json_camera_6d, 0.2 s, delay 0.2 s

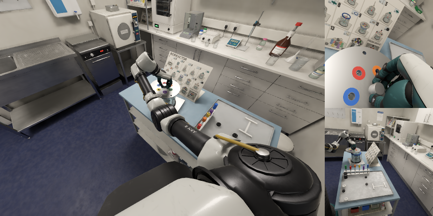R 14 -152 729, 3 65 76, 94 -29 21, 16, tips 15 32 124, 22 63 126, 4 62 125, -12 57 122, -27 58 109. Base. Head -25 50. Camera 688, 0 -64 -77
{"arm": {"position": [0.014, -0.152, 0.729], "rotation": [-0.352, -0.706, 0.614, 0.935, -0.288, 0.205], "gripper": 0.016, "thumb": [0.015, 0.032, 0.124], "index": [0.022, 0.063, 0.126], "middle": [0.004, 0.062, 0.125], "ring": [-0.012, 0.057, 0.122], "little": [-0.027, 0.058, 0.109]}, "base": [0.000, 0.000, 0.000], "head": [-0.437, 0.871]}

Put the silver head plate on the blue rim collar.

{"arm": {"position": [0.030, -0.172, 0.748], "rotation": [-0.337, -0.718, 0.609, 0.941, -0.279, 0.192], "gripper": 0.001, "thumb": [0.018, 0.059, 0.113], "index": [0.020, 0.045, 0.119], "middle": [0.005, 0.053, 0.121], "ring": [-0.012, 0.057, 0.122], "little": [-0.027, 0.058, 0.109]}, "base": [0.000, 0.000, 0.000], "head": [-0.435, 0.872]}
